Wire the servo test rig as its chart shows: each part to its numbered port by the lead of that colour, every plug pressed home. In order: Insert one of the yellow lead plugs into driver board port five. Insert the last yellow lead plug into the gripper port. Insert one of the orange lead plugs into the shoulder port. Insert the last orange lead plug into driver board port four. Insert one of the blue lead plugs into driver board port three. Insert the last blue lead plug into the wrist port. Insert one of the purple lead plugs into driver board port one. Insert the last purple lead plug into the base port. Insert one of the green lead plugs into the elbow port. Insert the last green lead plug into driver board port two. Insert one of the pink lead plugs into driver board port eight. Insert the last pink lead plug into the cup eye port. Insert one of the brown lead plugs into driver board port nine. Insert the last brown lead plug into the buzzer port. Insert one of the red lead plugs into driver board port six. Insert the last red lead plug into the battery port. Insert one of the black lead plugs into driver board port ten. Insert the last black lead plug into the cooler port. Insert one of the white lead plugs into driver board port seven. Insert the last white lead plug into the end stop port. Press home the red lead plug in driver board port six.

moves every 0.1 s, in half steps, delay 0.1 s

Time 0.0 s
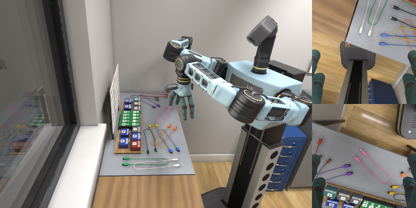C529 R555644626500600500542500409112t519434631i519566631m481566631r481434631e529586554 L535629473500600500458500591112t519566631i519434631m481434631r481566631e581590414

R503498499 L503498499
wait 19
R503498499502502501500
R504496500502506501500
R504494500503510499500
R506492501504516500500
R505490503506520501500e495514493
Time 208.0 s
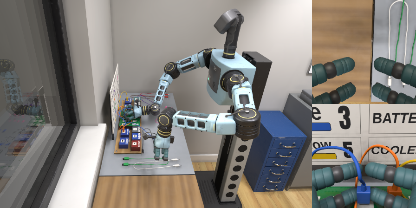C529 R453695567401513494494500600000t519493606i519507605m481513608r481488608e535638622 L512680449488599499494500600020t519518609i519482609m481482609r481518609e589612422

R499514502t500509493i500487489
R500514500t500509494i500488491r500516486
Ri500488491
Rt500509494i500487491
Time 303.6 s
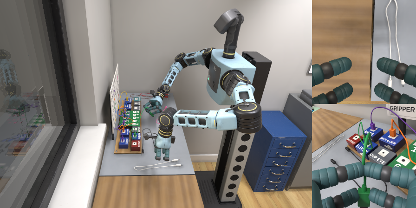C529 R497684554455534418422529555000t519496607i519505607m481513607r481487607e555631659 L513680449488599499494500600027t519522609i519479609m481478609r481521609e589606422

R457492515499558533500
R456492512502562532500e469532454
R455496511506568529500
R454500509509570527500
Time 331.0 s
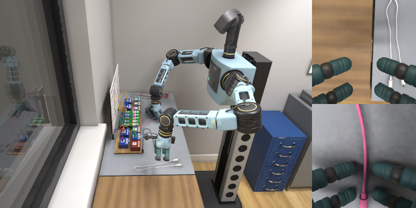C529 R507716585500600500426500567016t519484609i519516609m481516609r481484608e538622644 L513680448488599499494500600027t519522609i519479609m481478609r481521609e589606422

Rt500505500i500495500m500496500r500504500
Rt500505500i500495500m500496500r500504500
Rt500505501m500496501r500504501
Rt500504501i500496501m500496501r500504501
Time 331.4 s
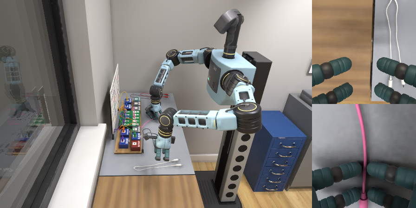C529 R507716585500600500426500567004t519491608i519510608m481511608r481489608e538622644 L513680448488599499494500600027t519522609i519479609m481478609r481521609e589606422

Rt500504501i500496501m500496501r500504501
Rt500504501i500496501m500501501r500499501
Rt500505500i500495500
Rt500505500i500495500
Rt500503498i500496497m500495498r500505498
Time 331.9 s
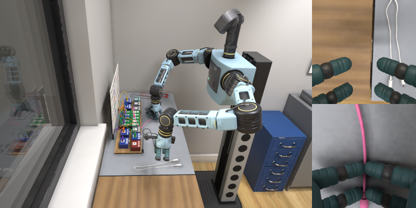C529 R507716585499600500426500567000t519495610i519508609m481510609r481490609e538622644 L513680448488599499494500600027t519522609i519479609m481478609r481521609e589606422

Rt500507493i500488490m500487491r500513491
Rt500511489i500482483m500481484r500519484
Rt500512488i500481482m500482483r500518483
Rt500510491i500483486m500486488r500514488
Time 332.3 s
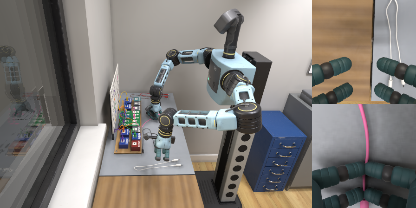C529 R507716585499600500426500567000t519496608i519507608m481506607r481494607e538622644 L513680448488599499494500600027t519522609i519479609m481478609r481521609e589606422

hold
R504504502t500511491i500483485m500486487r500514487
Rm500485487r500515487
Rt500511490i500482484m500485486r500515486
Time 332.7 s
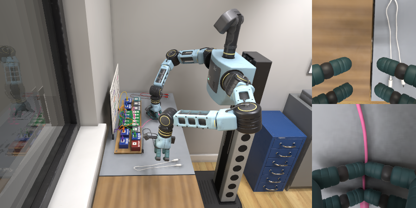C529 R507716585500600500426500567000t519496608i519506608m481506607r481494607e538622644 L513680448488599499494500600027t519522609i519479609m481478609r481521609e589606422

R504500502i500482483r500516485
R501484498
R498462495495500502500
R490440484475500510500t500511491i500483485m500486487r500515487
R486426473455498518500t500509493i500486488m500488490r500512490
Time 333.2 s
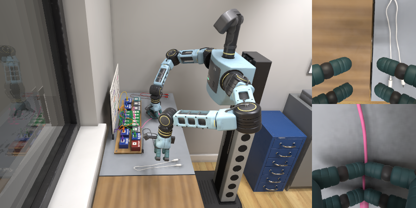C529 R507713585500600499426500567000t519496608i519506608m481506607r481494607e538621644 L513680449488599499494500600027t519522609i519479609m481478609r481521609e589606422

R484428470441498525500t500510491i500484486m500486488r500514488
R482436469433498528500t500511490i500482484m500485486r500515486
R482444469431498529500t500512489i500482483m500484485r500516485
R482448469431498531500
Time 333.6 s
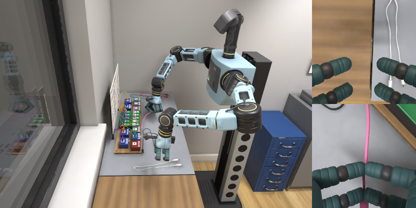C529 R504701579487594469424511564000t519496608i519506608m481506607r481494607e547618656 L513680449488599499494500600027t519522609i519479609m481478609r481521609e589606422

R482450469433498532500
R482450469436500531500
R482456469446502529500
R481460471453504528500
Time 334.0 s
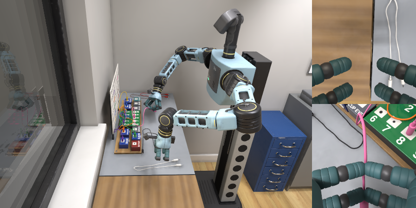C529 R500692572473571435420522556000t519496608i519506608m481506607r481494607e556620663 L513680449488599499494500600027t519522609i519479609m481478609r481521609e589606422

R478462467460508527500
R476460462466512528500
R473458451473516527500
R473458447479518525500
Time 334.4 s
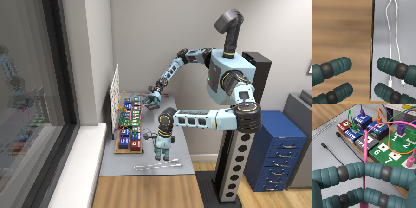C529 R495684566461547421419522554000t519496608i519506608m481506607r481494608e560626664 L513680449488599499494500600027t519522609i519479609m481478609r481521609e589606422

R473462447484522523500
R473468451492526521500
R472474453499534520500t500511491i500483485m500485487r500515486
R470476452501540521500t500511490i500483484m500485486
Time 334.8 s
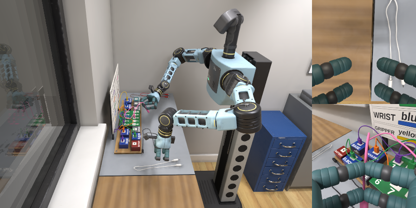C529 R490677556445531423423517562000t519496608i519506608m481506607r481494608e550622658 L513680449488599499494500600027t519522609i519479609m481478609r481521609e589606422

R470482452502548523500i500482483m500484485r500516485
R472486453500552527500t500512490r500516484
R475490455499556529500
R477496456498558532500
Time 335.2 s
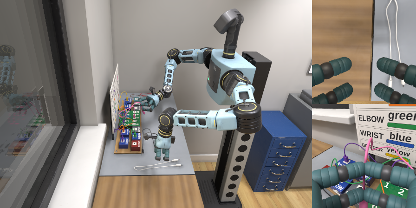C529 R482673547420521444444506582000t519496608i519506608m481506607r481494608e537625641 L513680449488599499494500600027t519522609i519479609m481478609r481521609e589606422

R480504459494560535500
R482514460492560539500
R483528463493556537500
R484542468493550532500
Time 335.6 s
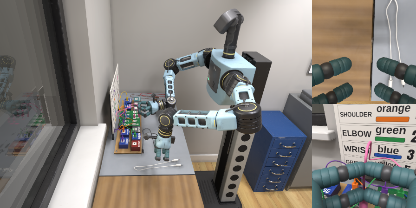C529 R478673541404503471471500596000t519496608i519506608m481506607r481494608e534636625 L513680448488599499494500600027t519522609i519479609m481478609r481521609e589606422

R487554476494532522500
R491558487497516512500t500512489
R495542496
R500522500
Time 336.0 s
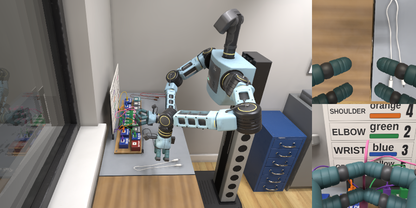C529 R475681536401487494494500600000t519496608i519506608m481506607r481494608e539648604 L513680448488599499494500600027t519522609i519479609m481478609r481521609e589606422

hold
Rt500510492i500485487m500487489r500514488
R502500501t500507494i500488491m500491492r500510492
Rt500506496i500491494m500493495r500508494
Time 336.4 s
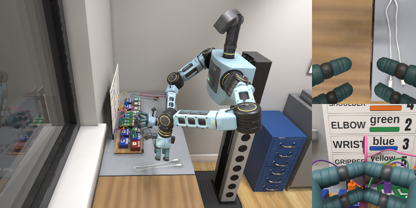C529 R474684536401487494494500600000t519496608i519506608m481506608r481494608e540649603 L513680449488599499494500600027t519522609i519479609m481478609r481521609e589606422

R499504502501500498500i500490493
R496510500504500497500
R496514498
R498514499503500499500
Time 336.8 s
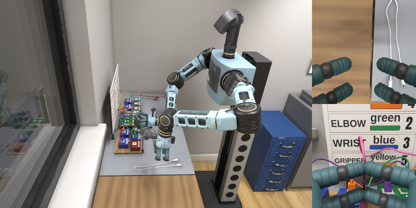C529 R474685536401488494494499600000t519496609i519507609m481506608r481494608e541649602 L513680448488599499494500600027t519522609i519479609m481478609r481521609e589606422

R502512501m500492494
R504512502
R505510503
hold
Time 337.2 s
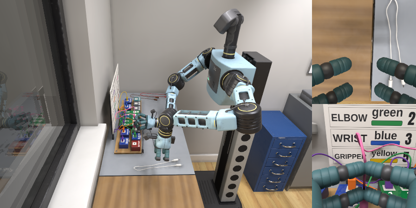C529 R474688536401489494494498600000t519496609i519507609m481506608r481494608e542650601 L513680448488599499494500600027t519522609i519479609m481478609r481521609e589606422

Rt500508494i500488491m500490492r500510492
Rt500509493i500486489m500488490r500512490
Rt500510491i500484486m500487488r500514488
Rt500511489i500482483m500485485r500516485
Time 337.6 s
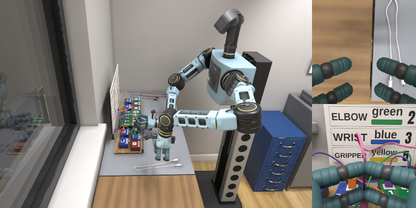C529 R474688536401489494494498600000t519496609i519507609m481506608r481494609e542651600 L513680448488599499494500600027t519522609i519479609m481478609r481521609e588606422

Rt500513488i500481481m500483483r500517483
R504506502
R505510503
R505514503
R505516503
R504516502
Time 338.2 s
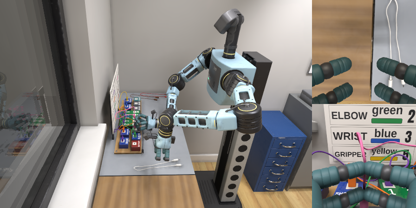C529 R474689536401488494494498600000t519496609i519506609m481506608r481494609e542651600 L513680448488599499494500600027t519522609i519479609m481478609r481521609e588606422

R504520502
R503524504
R503524504
R503526504
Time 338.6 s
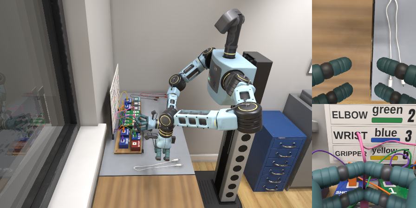C529 R474690536401488494494498600000t519496609i519506609m481506609r481494609e543651599 L513680449488599499494500600027t519522609i519479609m481478609r481521609e588606422

R501528503
hold
hold
hold
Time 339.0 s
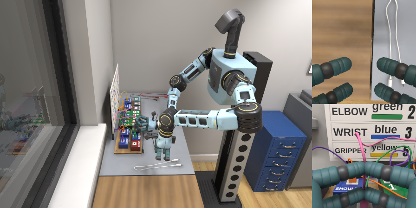C529 R475691536401488494494498600000t519496609i519506609m481506609r481494609e544652598 L513680449488599499494500600027t519522609i519479609m481478609r481521609e588606422

hold
R499512502t500510490i500484484m500486485r500514485
R499508502t500499496i500496493m500497494r500503494
R501504503t500487499i500510499m500510499r500489499
R503500504t500488501i500515501m500514501r500485501
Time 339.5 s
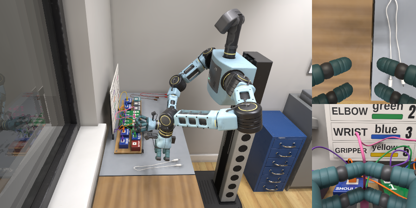C529 R475691536401489494494498600000t519494607i519506607m481507608r481494608e543652599 L513680449488599499494500600027t519522609i519479609m481478609r481521609e588606422

R515496505t500486502i500515502m500516502r500483502
R530492506m500513502r500491501
R553488506i500504501m500505501
R573486506t500499500i500501500m500500501
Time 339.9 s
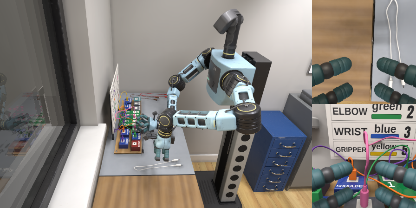C529 R479691536401489494494498600026t519479609i519521609m481523609r481478609e543652601 L513680448488599499494500600027t519522609i519479609m481478609r481521609e589606422

R586484506m500498500r500501500e502504519
R590482511500498500500e499502524
R570482534497488492500e488486561
R545482559492474480500
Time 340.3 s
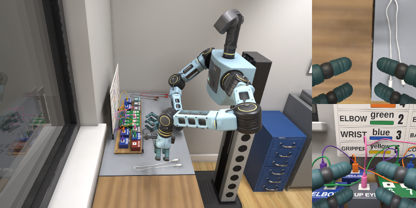C529 R494688538401491491491498600026t519479609i519521609m481521609r481479609e543652608 L513680448488599499494500600027t519522609i519479609m481478609r481521609e589606422

R521486577488460470500
R507492581488452461500
R501498576488450456500
R500500573489452455500
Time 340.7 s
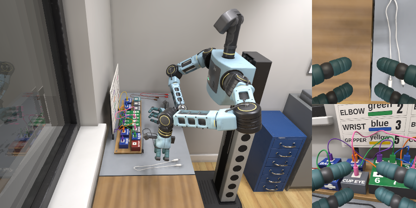C529 R496687549405508469469508595026t519479609i519521609m481521609r481479609e540644627 L513680449488599499494500600027t519522609i519479609m481478609r481521609e589606422

R500502569490456453500
R501504567491462454500
R500504564493466454500e558434595
R500504564492468456500
